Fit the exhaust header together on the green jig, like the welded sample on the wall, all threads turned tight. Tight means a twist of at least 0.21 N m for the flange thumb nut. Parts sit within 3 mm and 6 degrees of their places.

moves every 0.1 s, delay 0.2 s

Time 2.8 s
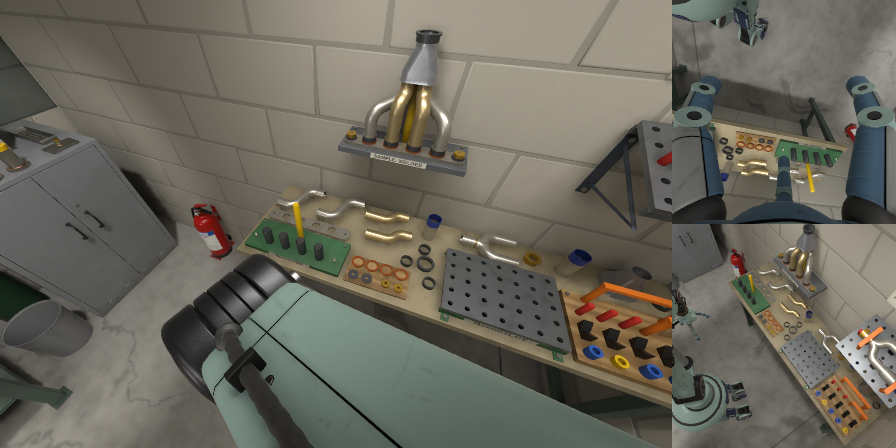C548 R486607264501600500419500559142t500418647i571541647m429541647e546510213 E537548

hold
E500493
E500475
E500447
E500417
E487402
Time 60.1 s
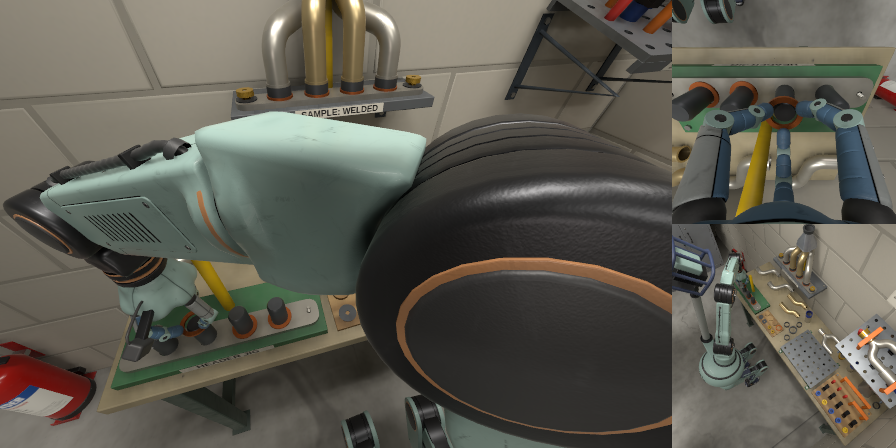C545 R438605295500600501403500526032t500477646i522511646m479511646e518522266 E486545

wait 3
R500502500499500500500
R499504501
R498506502
R499510501
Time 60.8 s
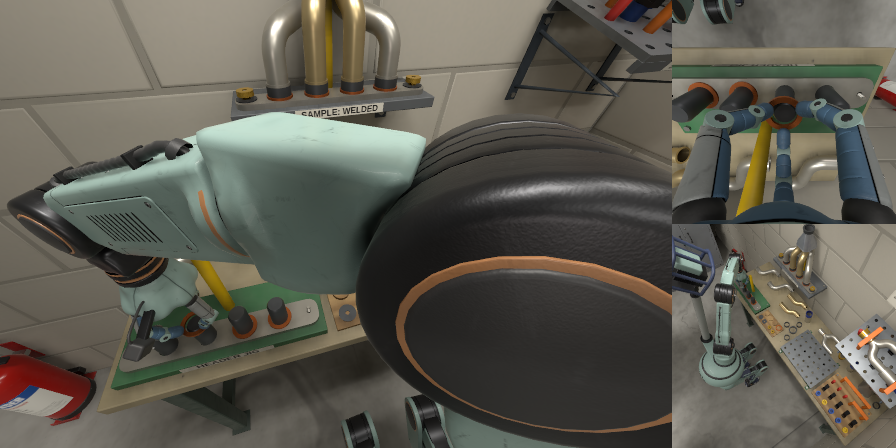C545 R438606295500600500403500526032t500477646i522511646m479511646e518523266 E486545

R500516500
R500522500
R500525501
R500525501
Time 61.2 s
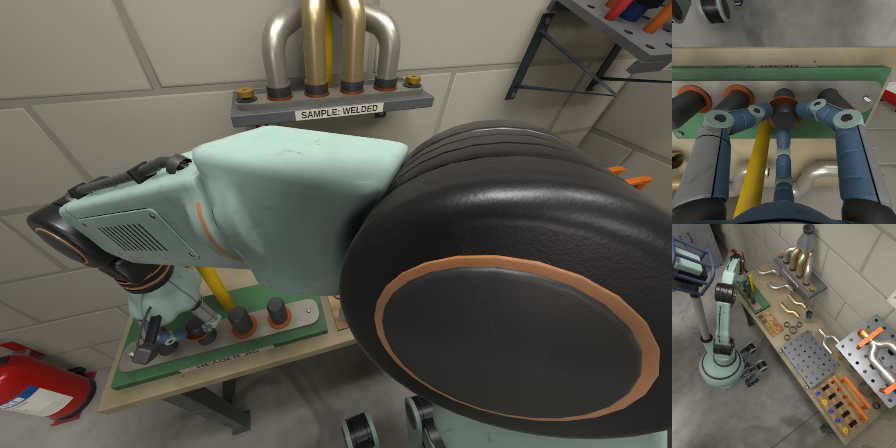C545 R438612296500600500403500526032t500477646i522512646m479511646e516524267 E486545

R500519500
R500513500
hold
hold
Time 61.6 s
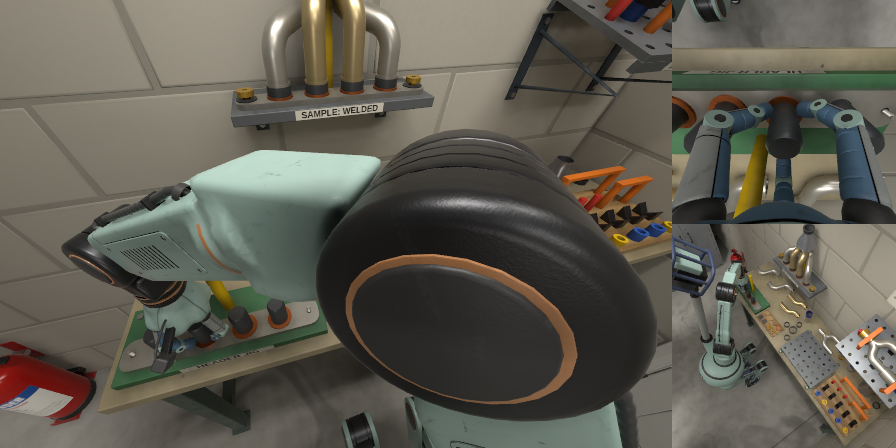C545 R438621296500600500403500526032t500477646i522512646m479511646e514525268 E486545

R499502500m506497498
Rt500500499i497499499m502499499
Rt500494500i503502500m496503500
Rt500489501i507505501m492506501
Rt500489501i508506501m491506501
Rt500491501i507505501
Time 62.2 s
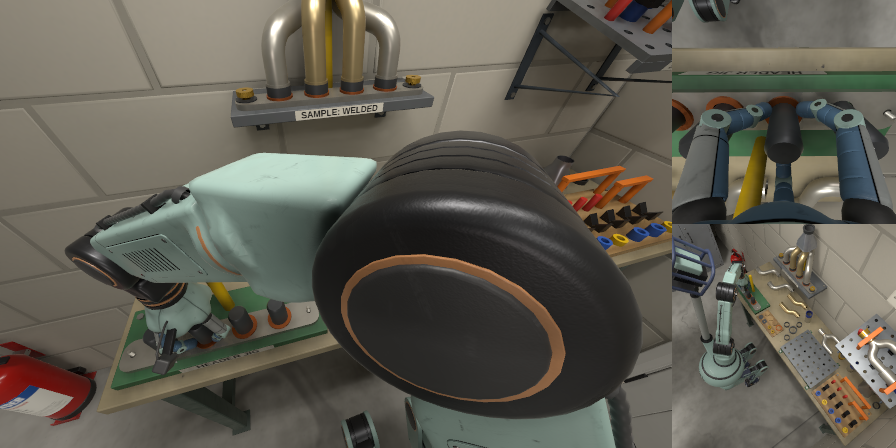C545 R438621296500600500403500526039t500472645i524513646m476514646e513526268 E486545

Rt500497501i504503501
R500500500t500500501i503502500
Rt500501500i501500500m501499500
Rt500504499i495496499m506496499
Rt500501499i500499500m500500501
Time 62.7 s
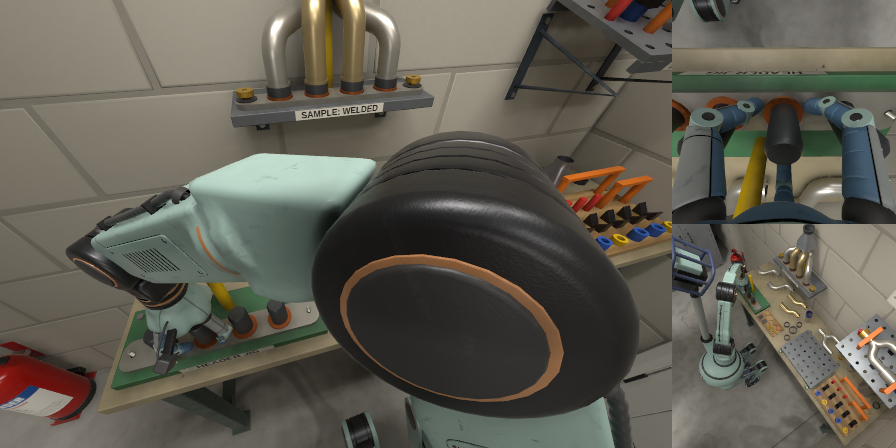C545 R438621296500600500403500526054t500465647i530518646m470517646e513526268 E486545

Rm499501500
Rt500499501
R500499500t500499501i502502501m498501500
R500495500
